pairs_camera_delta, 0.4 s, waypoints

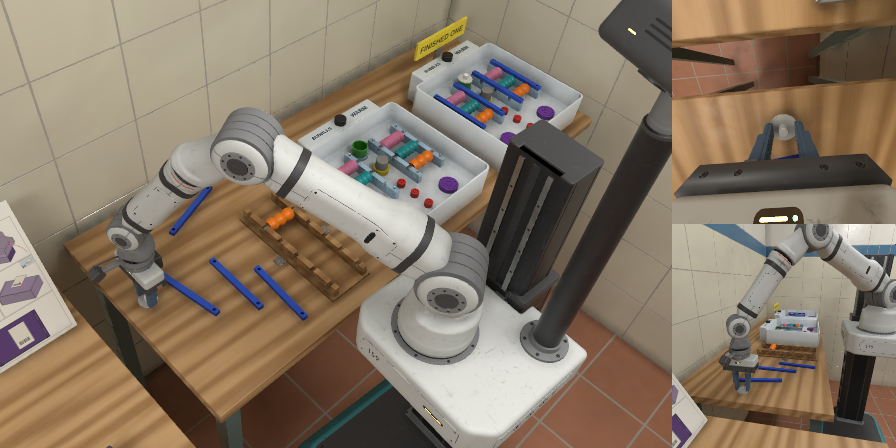R -407 154 1472, -7 66 75, -70 -56 44, 30. Base. Camera 1255, 7 -66 -75

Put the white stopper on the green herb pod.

position x=+0 y=+0 z=-1 grip=-30 | base forward=+0 left=+0 turn_left=+0.0
